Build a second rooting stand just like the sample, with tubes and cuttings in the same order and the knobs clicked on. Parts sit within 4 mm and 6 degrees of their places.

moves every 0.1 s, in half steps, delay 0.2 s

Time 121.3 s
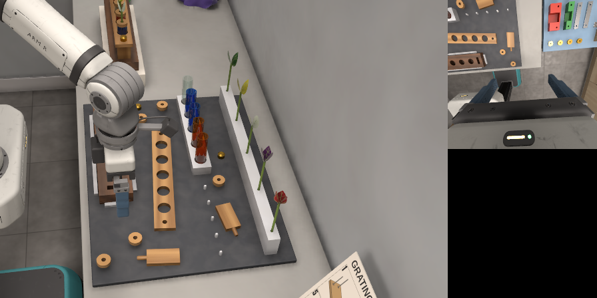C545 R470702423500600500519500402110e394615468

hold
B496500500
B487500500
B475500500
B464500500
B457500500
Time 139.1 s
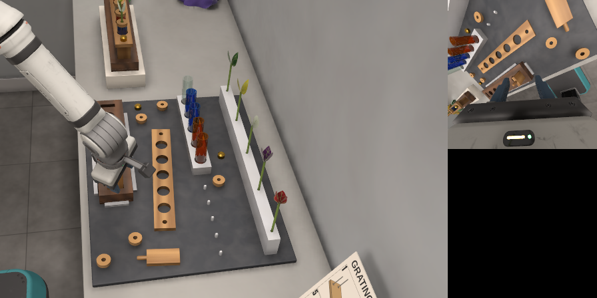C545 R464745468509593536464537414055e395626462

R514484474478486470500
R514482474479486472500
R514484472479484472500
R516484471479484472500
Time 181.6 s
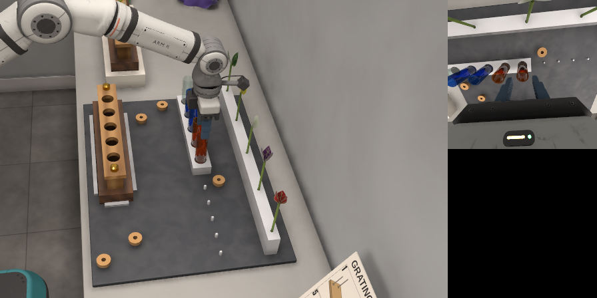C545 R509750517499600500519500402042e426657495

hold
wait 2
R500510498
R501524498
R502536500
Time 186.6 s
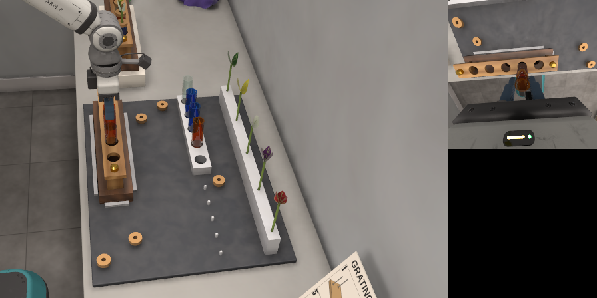C545 R451736511500600500519500402029e382621486

R500554500
R500558500
R500554500
R498548500
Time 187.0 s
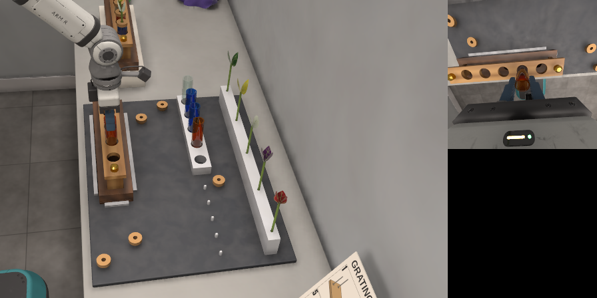C545 R452746511500600501519501402029e387623488

R498544500
R500534500
R500524500
R500510500
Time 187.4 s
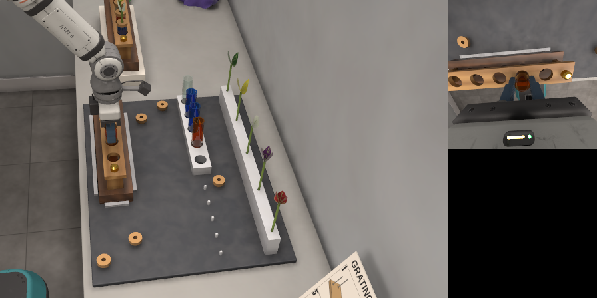C545 R451756512500600501519500402029e394627490

hold
hold
R500502500500500500512
hold
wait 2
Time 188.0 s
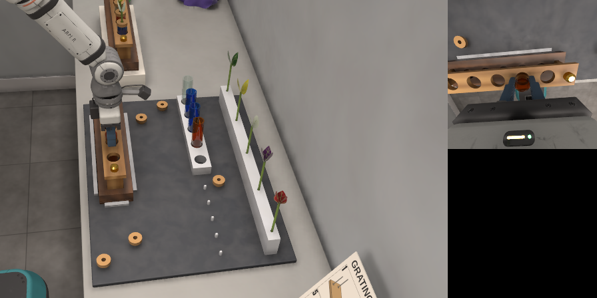C545 R451758512501600501519500402029e396628491

hold
hold
hold
hold
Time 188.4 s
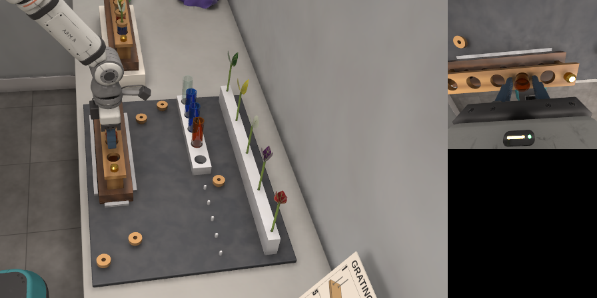C545 R451758512501600501519500402041e396628491

R500480500
R500462500
R504452501
R514454505
R541466515
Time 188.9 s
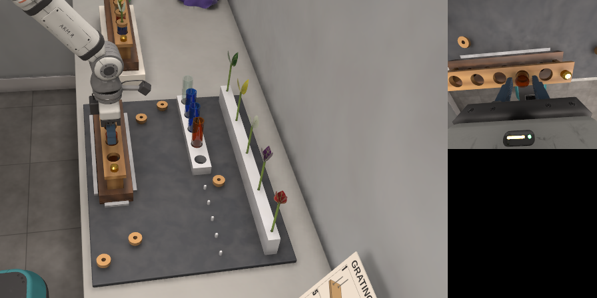C545 R452753512501600501519500402041e393626490

R566478525
R588490532499500502500
R597496536
R602500537
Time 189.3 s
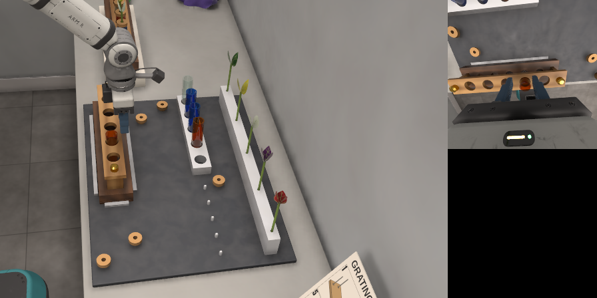C545 R462747515501600501519500402041e394627490

R600500537
R602500537
R602500539
R598502538
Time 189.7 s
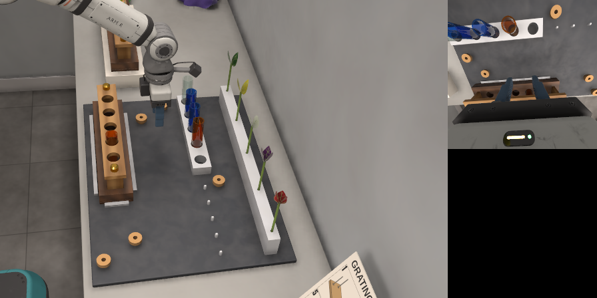C545 R483746523499600500519500402041e407637495

R589506534
R568514525
R543520516
R518518508
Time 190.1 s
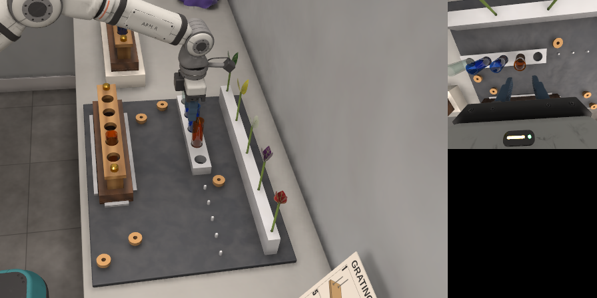C545 R502747530499600500519500402041e421652500

R505512503
hold
R500502498
hold
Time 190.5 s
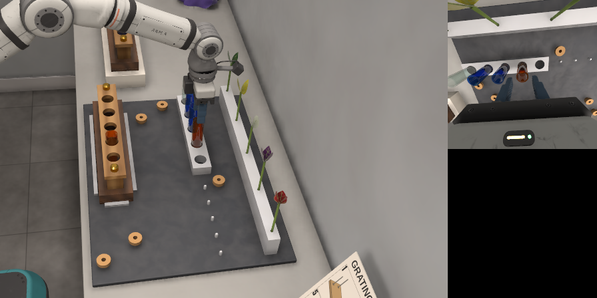C545 R506750532500600500519500402041e425658502

hold
hold
R500512500
R500524500
R500534500
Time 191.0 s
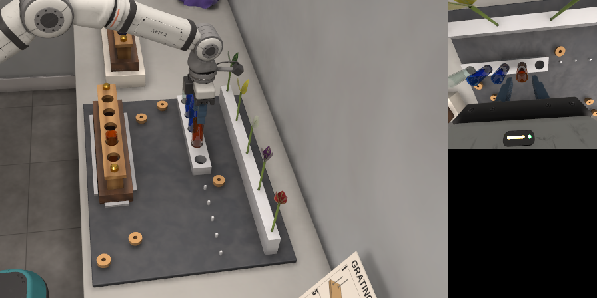C545 R506751531500600500519500402041e425658502

R500536500
R498530500
R500520500
R500508500
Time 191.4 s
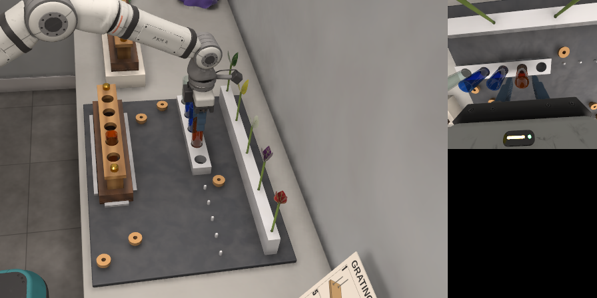C545 R506758531500600500519500402041e427661502

hold
R498500500500502500494
hold
R500500500
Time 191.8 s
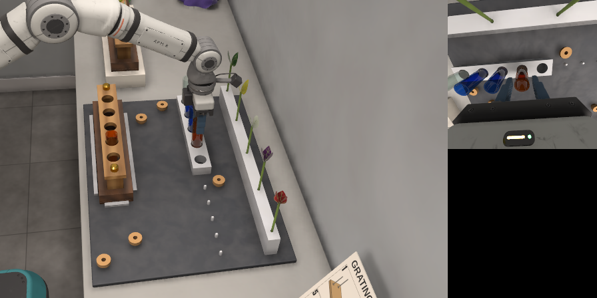C545 R506760531500600500519500402041e427662503

R500498498500500500494
hold
R500498500500500500494
hold
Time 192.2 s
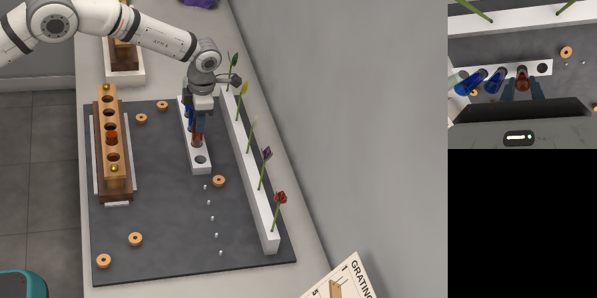C545 R506760531500600500518500402030e427662503

hold
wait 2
R500478500
R498456500
R498434500
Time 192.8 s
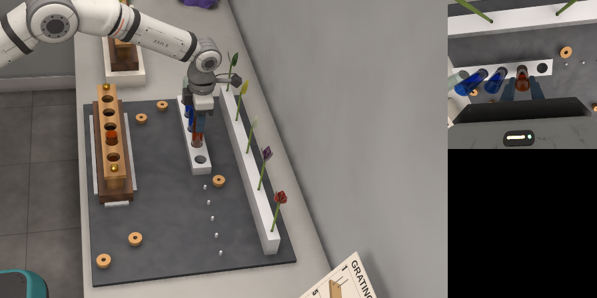C545 R506760531500600500518500402029e427662503

R490428500
R466434504
R436448507
R408460510
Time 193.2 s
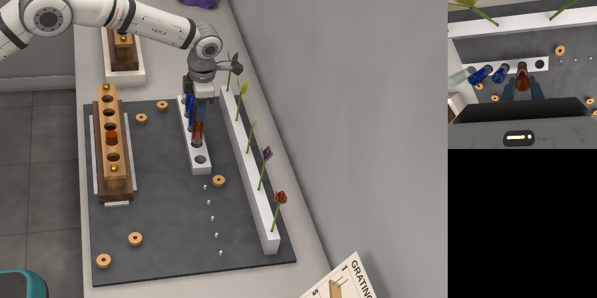C545 R506748532500600500518500402029e424657502

R394466512
R388470513
R388470513
R388472513
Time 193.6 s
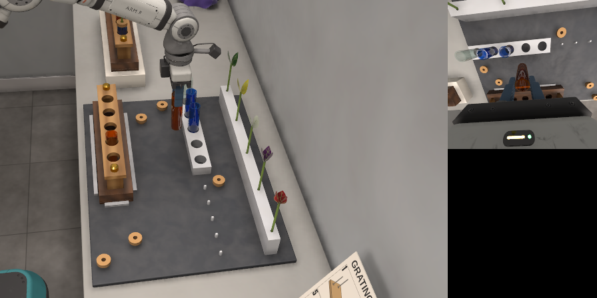C545 R489739534500600500518500402029e411642501

R388472513
R388472513
R394476514
R416492510
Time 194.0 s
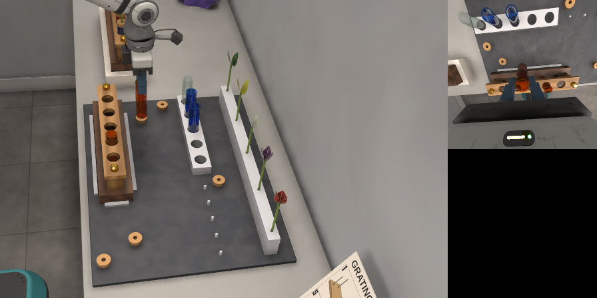C545 R465733536500600500518500402029e394629498

R442506508
R472514503
R490512502
hold
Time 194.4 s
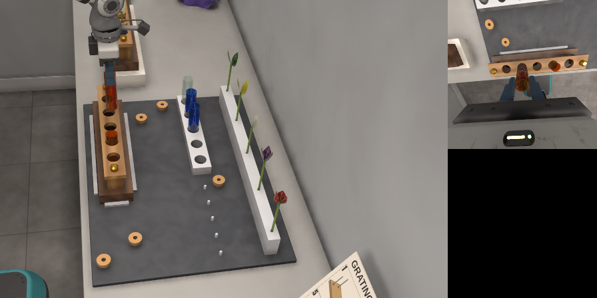C545 R447731539500600500518500402029e382623496

hold
hold
hold
hold
R500510498
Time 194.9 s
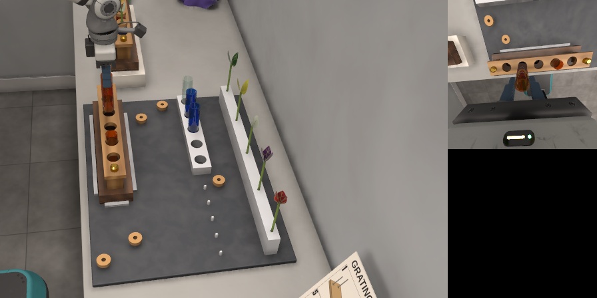C545 R446733539500600500518500402029e382623497

R500520498
R500528500
R500532500
R498544500
R500554500
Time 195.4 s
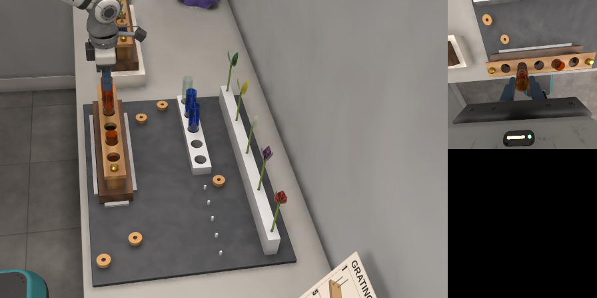C545 R446738539500600500518500402029e384624498

R500558500
R500554500
R500548500
R500542500
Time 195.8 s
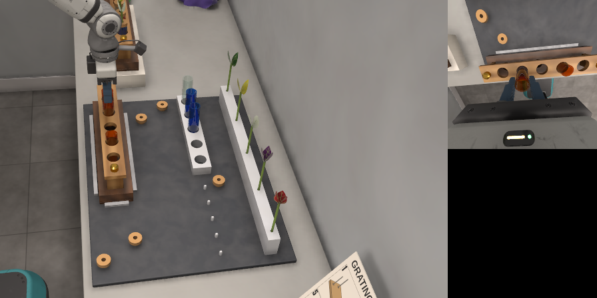C545 R446747539500600500518500402029e389627501

R500534500
R498524499
R498512499
hold
